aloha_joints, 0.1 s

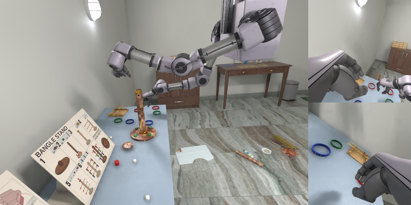R joints 14 10 69 0 -38 13, 589 -385 840, 16 -4 -99, 97 -20 17, 19, tips 14 30 124, 22 64 126, 5 64 125, -11 40 66, -27 37 59. L joints 60 -15 51 51 -85 -14, 654 -83 1173, -37 -59 -72, -70 68 -20, 23, tips 15 -28 125, 22 -66 125, 5 -66 126, -11 -40 66, -27 -38 60. Torso joints 564. Base. Camera 441 952 1380, 6 -93 -36, -100 -3 -7
[1.049, -0.256, 0.885, 0.884, -1.475, -0.248, 0.24, 0.015, -0.028, 0.125, 0.022, -0.066, 0.125, 0.005, -0.066, 0.126, -0.011, -0.040, 0.066, -0.027, -0.038, 0.060, 0.252, 0.182, 1.209, 0.006, -0.662, 0.224, 0.20, 0.014, 0.030, 0.124, 0.022, 0.064, 0.126, 0.005, 0.064, 0.125, -0.011, 0.040, 0.066, -0.027, 0.037, 0.059, 0.564, 0.000, 0.000, 0.000]

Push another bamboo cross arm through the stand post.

[1.058, -0.256, 0.871, 0.886, -1.471, -0.253, 0.24, 0.015, -0.028, 0.124, 0.022, -0.066, 0.125, 0.005, -0.066, 0.126, -0.011, -0.040, 0.066, -0.027, -0.038, 0.060, 0.257, 0.184, 1.204, 0.009, -0.663, 0.221, 0.21, 0.014, 0.029, 0.124, 0.022, 0.064, 0.126, 0.005, 0.064, 0.125, -0.011, 0.040, 0.066, -0.027, 0.037, 0.058, 0.564, 0.048, -0.023, 0.000]
